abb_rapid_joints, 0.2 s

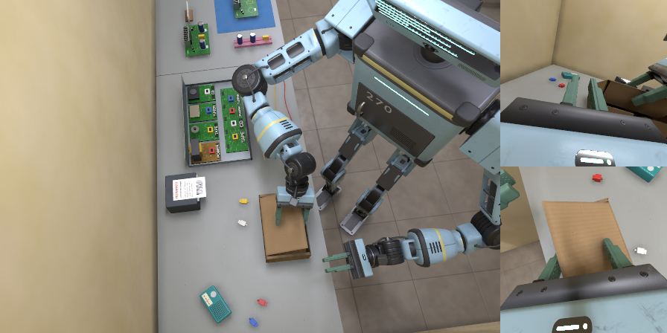R joints 84 28 -91 107 40 -60 -138, 501 -14 111, 49 35 -80, 70 -71 11, 72. L joints 23 36 -37 100 -132 -15 -10, 519 158 125, 84 -53 15, -54 -84 7, 20. Torso joints 485. Base. Camera 770 141 1222, -26 -32 -91, -72 69 -4
T_ROB_R: MoveAbsJ [84.2,28.0,-91.3,106.6,40.2,-59.8,-137.8], vmax, fine, tool0;
T_ROB_R: g_MoveTo 71.9;
T_ROB_L: MoveAbsJ [22.6,35.8,-37.1,99.9,-132.4,-14.9,-10.5], vmax, fine, tool0;
T_ROB_L: g_MoveTo 19.9;
Set_torso [485.2];
Set_base [0.0,0.0,0.0];

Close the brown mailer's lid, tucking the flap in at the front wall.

T_ROB_R: MoveAbsJ [83.1,27.2,-91.8,107.0,39.2,-60.7,-136.2], vmax, fine, tool0;
T_ROB_R: g_MoveTo 86.9;
T_ROB_L: MoveAbsJ [22.5,35.7,-36.9,100.1,-132.4,-14.7,-10.7], vmax, fine, tool0;
Set_base [-0.1,0.0,0.0];
